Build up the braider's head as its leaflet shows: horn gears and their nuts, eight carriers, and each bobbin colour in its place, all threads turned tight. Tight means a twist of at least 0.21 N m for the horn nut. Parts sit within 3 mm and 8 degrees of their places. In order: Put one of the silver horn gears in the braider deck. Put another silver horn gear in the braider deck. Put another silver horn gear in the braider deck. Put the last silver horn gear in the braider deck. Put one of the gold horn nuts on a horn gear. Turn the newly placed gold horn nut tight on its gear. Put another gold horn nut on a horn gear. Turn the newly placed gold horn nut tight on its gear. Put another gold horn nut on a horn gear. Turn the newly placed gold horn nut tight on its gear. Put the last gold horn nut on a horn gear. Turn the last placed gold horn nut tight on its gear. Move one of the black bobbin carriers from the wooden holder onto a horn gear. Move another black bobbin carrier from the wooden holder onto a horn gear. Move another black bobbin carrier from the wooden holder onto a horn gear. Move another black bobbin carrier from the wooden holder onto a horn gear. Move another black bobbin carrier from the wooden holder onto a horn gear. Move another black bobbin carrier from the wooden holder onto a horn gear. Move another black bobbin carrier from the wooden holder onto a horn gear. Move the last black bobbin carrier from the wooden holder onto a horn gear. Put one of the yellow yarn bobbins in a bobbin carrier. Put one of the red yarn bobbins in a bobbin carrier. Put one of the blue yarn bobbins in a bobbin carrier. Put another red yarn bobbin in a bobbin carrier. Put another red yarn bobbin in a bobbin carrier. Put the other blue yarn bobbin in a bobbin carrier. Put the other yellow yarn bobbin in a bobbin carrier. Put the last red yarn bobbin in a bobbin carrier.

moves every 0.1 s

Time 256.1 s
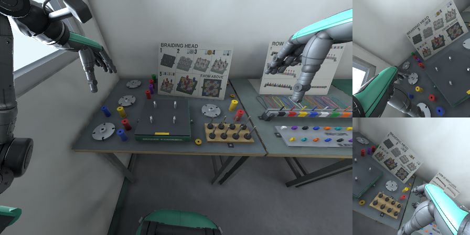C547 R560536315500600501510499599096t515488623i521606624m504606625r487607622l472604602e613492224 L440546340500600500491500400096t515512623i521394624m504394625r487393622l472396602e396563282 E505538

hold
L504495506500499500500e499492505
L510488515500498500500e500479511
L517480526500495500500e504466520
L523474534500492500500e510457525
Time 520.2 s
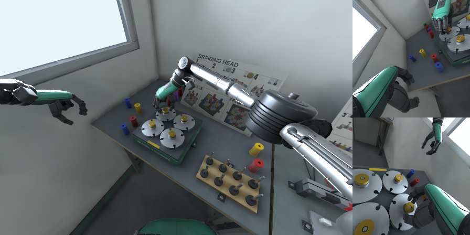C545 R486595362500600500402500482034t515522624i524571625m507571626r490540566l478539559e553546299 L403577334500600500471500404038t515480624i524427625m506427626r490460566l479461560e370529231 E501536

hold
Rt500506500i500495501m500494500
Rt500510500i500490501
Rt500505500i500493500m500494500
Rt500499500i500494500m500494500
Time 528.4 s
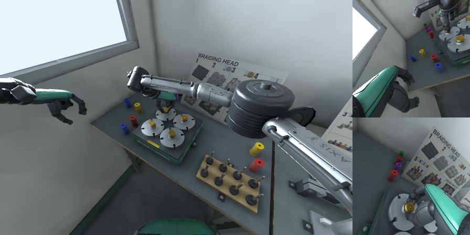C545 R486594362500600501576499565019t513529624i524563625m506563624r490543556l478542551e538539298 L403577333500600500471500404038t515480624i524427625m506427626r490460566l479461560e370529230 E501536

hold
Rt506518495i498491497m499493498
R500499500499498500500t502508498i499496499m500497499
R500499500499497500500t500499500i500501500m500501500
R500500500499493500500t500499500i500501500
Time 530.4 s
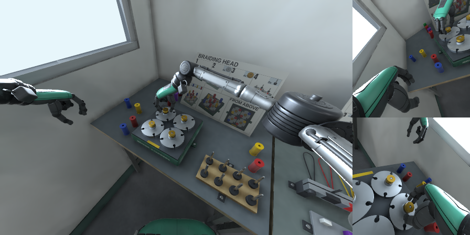C545 R486595362501600500400501506035t515522624i524571626m506571625r490540566l478539559e562547298 L403577333500600500471500404038t515480624i524427625m506427626r490460566l479461560e369529230 E501536

R500500500500474501500
R500499500500490500500
hold
hold
Rt500501500i500498500
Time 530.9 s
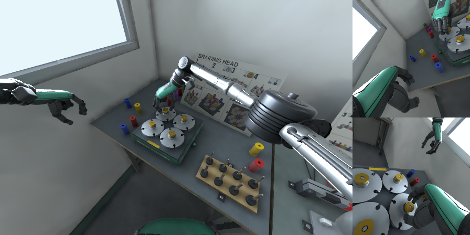C545 R486595362500600500402500482035t515522624i524571626m506571625r490540566l478539559e553546299 L403577333500600500471500404038t515480624i524427625m506427626r490460566l479461560e369529230 E501536

Rt500507500i500493500m500494500
Rt500511500i500494500m500490500
Rt500507500i500494500m500494500
Rt500501500i500494500m500496500
Rt501507498i499495499m500497499
Rt502518494i498491497m500492497r500500497l501500498
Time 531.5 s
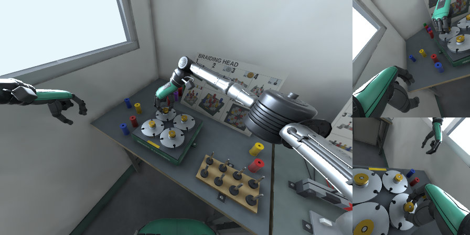C545 R486595362500600500402500482022t515528625i524564626m506564626r490540566l478539559e553546299 L403577333500600500471500404038t515480624i524427625m506427626r490460566l479461560e370529230 E501536

Rt503523492i498490496m500490495
Rt502518494i499492497m500493496r500500497l501501497
R500500499500512500500t502518495i499490497m500491497r500500497e521499500
R500499499500530500500i498489497r500500497l501500498
R501499498500542500500t502519494r500500497l500500498
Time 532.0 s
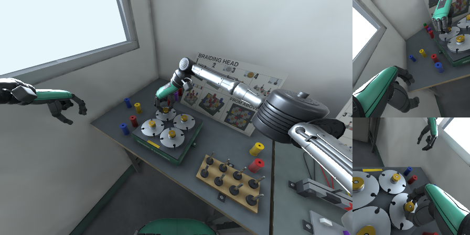C545 R486595362501600500400501493019t515530624i525564625m506564625r490540562l479540556e561545299 L403577333500600500471500404038t515480624i524427625m506427626r490460566l479461560e370529230 E501536

R500500499500546500500t503522493i498489497m499490496r500500497l500500498
R500500499500546500500t504522492i498488496m499489495l500500498
R499500499500546500500t504524492i498487496m499488495r500501497l500501498
R499500499500546500500t504522492i497488496m500489495l500501498e507500498
R499500499500548500500t504521493m500490496l500501498
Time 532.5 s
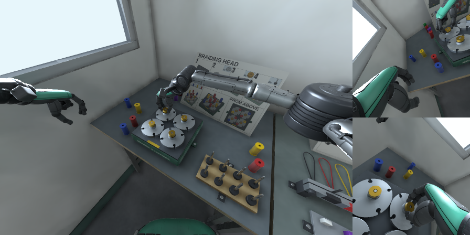C545 R486594361501600500430501571018t513530624i525563625m506563625r491541557l479541552e573541297 L403577333500600500471500404038t515480624i524427625m506427626r490460566l479461560e370529230 E501536

R499499499500551500500t505521493i497489496r499501499
R499499500501552499500
R499499500501552499500
R499499500501537499500t505520493r500502499l500501499
R499499500500518499500
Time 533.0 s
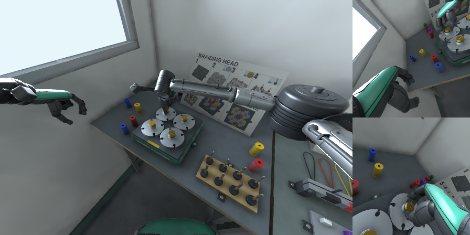C545 R486594361499600501504499600019t514530624i524564625m506563625r490542556l478541551e563542299 L403577333500600500471500404038t515480624i524427625m506427626r490460566l479461560e370529230 E501536

R500499500
hold
Ri498489497m500491497
Rt503515496i499491498m500493498
hold
R499499500t503517495i498490497m500492497
Rt503515496i498492497m500494497
R499499499
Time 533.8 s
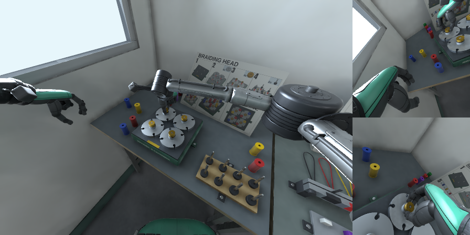C545 R486594361500600500508500600019t515529624i524564626m505563625r490543556l478542550e562542299 L403577333500600500471500404038t515480624i524427625m506427626r490460566l479461560e369529230 E501536

Rt503517495i498491497m500493497
Rt503519494i498490497m500492497
Rt504520493i498488496m500491496
Rt502512497i499493498m500494498
R499499500500499500500t500502500i500499500m500499500
R499499500500498500500t500499500i500501500m500501500
R500499499500497500500t500499500i500502500m500502500
R500499499500489500500t501498500i500502500m500502500
R500500500500473500500t501498500i500503500m500502500
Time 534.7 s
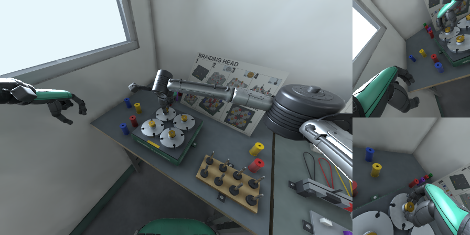C545 R486594361500600500501500600024t514528624i524566626m505566626r490543556l478542550e563542299 L403577333500600500471500404038t515480624i524427625m506427626r490460566l479461560e370529230 E501536

R500500500500458501500t501494500i500505500m501505500r500498502l500498502
R501500499500451501500t500495500r500499504l500499503
R502500500500450501500r500498507l501498506e519503495
R502500501500450501500t500499500l501499503
R501500501500451501500r500500504l501498503
